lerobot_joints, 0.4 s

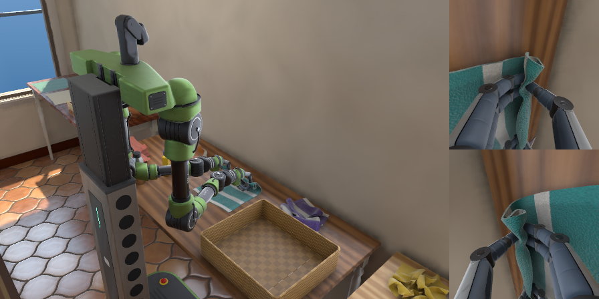R joints -27 -9 98 -82 -27 -96, 572 -78 841, 71 0 -71, -71 0 -71, 4, tips 0 -15 146, 12 7 148, -12 7 147. L joints -26 -10 98 -81 -26 -97, 571 84 839, 70 0 -71, 71 0 70, 0, tips 0 10 147, 12 -7 148, -12 -7 147. Torso joints 629. Base. Camera -564 -1196 1920, 57 66 -48, 76 -65 1
{"right_j1.pos": -26.8, "right_j2.pos": -9.5, "right_j3.pos": 98.1, "right_j4.pos": -82.1, "right_j5.pos": -27.0, "right_j6.pos": -96.3, "right_grip.pos": 3, "right_thumb_x.pos": 0.0, "right_thumb_y.pos": -14.7, "right_thumb_z.pos": 145.9, "right_index_x.pos": 11.5, "right_index_y.pos": 6.7, "right_index_z.pos": 147.8, "right_middle_x.pos": -11.5, "right_middle_y.pos": 6.8, "right_middle_z.pos": 147.4, "left_j1.pos": -25.8, "left_j2.pos": -9.9, "left_j3.pos": 98.4, "left_j4.pos": -81.5, "left_j5.pos": -26.0, "left_j6.pos": -97.1, "left_grip.pos": 0, "left_thumb_x.pos": 0.0, "left_thumb_y.pos": 9.8, "left_thumb_z.pos": 146.6, "left_index_x.pos": 11.5, "left_index_y.pos": -7.1, "left_index_z.pos": 147.7, "left_middle_x.pos": -11.5, "left_middle_y.pos": -6.9, "left_middle_z.pos": 147.3, "t1.pos": 629.0, "forward.pos": 0.0, "left.pos": 0.0, "turn_left.pos": 0.0}

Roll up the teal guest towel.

{"right_j1.pos": -25.6, "right_j2.pos": -6.9, "right_j3.pos": 92.6, "right_j4.pos": -98.0, "right_j5.pos": -25.9, "right_j6.pos": -80.7, "right_grip.pos": 0, "right_thumb_x.pos": 0.0, "right_thumb_y.pos": 12.8, "right_thumb_z.pos": 131.6, "right_index_x.pos": 11.5, "right_index_y.pos": -15.9, "right_index_z.pos": 136.1, "right_middle_x.pos": -11.5, "right_middle_y.pos": -14.6, "right_middle_z.pos": 136.1, "left_j1.pos": -24.7, "left_j2.pos": -7.3, "left_j3.pos": 92.9, "left_j4.pos": -97.9, "left_j5.pos": -25.0, "left_j6.pos": -81.1, "left_grip.pos": 0, "left_thumb_x.pos": 0.0, "left_thumb_y.pos": -18.1, "left_thumb_z.pos": 130.7, "left_index_x.pos": 11.5, "left_index_y.pos": 15.4, "left_index_z.pos": 135.9, "left_middle_x.pos": -11.5, "left_middle_y.pos": 13.9, "left_middle_z.pos": 136.6, "t1.pos": 629.0, "forward.pos": 0.0, "left.pos": 0.1, "turn_left.pos": 0.0}
